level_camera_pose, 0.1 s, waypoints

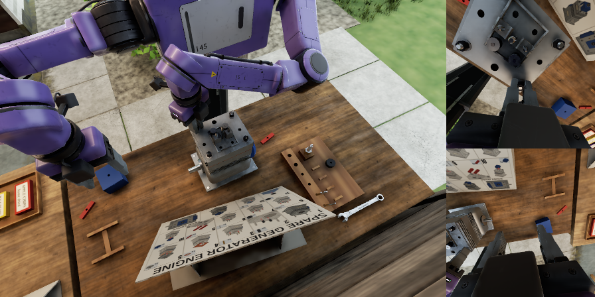R -259 414 159, 0 100 0, -91 0 -41, 60. L -97 518 340, 0 100 0, -61 0 -79, 12. Base. Camera 1539, -3 89 46, 100 4 0
R435603290500600500409500459060 L476629335500600500439500421012 B500500500

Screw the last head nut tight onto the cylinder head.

R435603290500600500409500458060 L476630335500600500440500420022
